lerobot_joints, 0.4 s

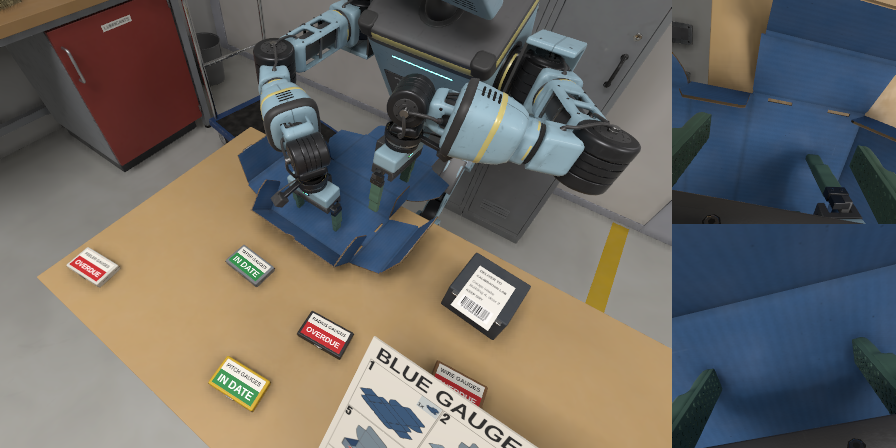R joints 121 7 -92 68 96 -91 -119, 557 -11 16, -13 0 -99, 0 -100 0, 103. L joints 135 34 -88 108 98 -95 -16, 484 129 134, 7 0 -100, 100 0 7, 110. Torso joints 313. Base. Camera 993 371 712, -50 -37 -79, -62 78 3
{"right_j1.pos": 121.5, "right_j2.pos": 7.2, "right_j3.pos": -92.0, "right_j4.pos": 68.4, "right_j5.pos": 95.8, "right_j6.pos": -91.1, "right_j7.pos": -119.0, "right_grip.pos": 94, "left_j1.pos": 134.6, "left_j2.pos": 34.5, "left_j3.pos": -87.6, "left_j4.pos": 108.4, "left_j5.pos": 98.2, "left_j6.pos": -94.6, "left_j7.pos": -15.6, "left_grip.pos": 100, "t1.pos": 312.7, "forward.pos": 0.0, "left.pos": 0.0, "turn_left.pos": 0.0}

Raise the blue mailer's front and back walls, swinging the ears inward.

{"right_j1.pos": 120.4, "right_j2.pos": 5.9, "right_j3.pos": -93.4, "right_j4.pos": 66.2, "right_j5.pos": 94.9, "right_j6.pos": -90.7, "right_j7.pos": -118.8, "right_grip.pos": 95, "left_j1.pos": 136.0, "left_j2.pos": 37.6, "left_j3.pos": -88.2, "left_j4.pos": 120.7, "left_j5.pos": 89.5, "left_j6.pos": -90.9, "left_j7.pos": -6.8, "left_grip.pos": 100, "t1.pos": 311.8, "forward.pos": 0.2, "left.pos": 0.0, "turn_left.pos": 0.0}
